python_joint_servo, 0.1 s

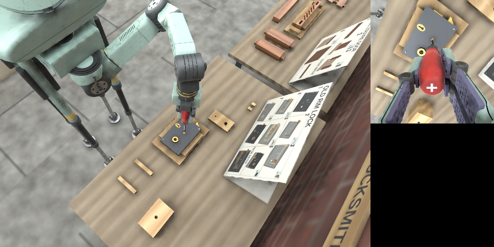R joints -75 116 64 106 56 104 -163, 618 90 203, 1 -2 -100, 85 52 -1, 26. Torso joints 597. Base. Camera 847 -228 930, -26 36 -90, 78 63 3
arm.servo_j([-1.309, 2.026, 1.122, 1.842, 0.982, 1.815, -2.842])
arm.gripper.move(0.026)
torso.move(0.597)
base.move(0.000, 0.000, 0.000)

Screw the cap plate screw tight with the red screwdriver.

arm.servo_j([-1.310, 2.020, 1.131, 1.847, 0.981, 1.807, -2.850])
arm.gripper.move(0.000)
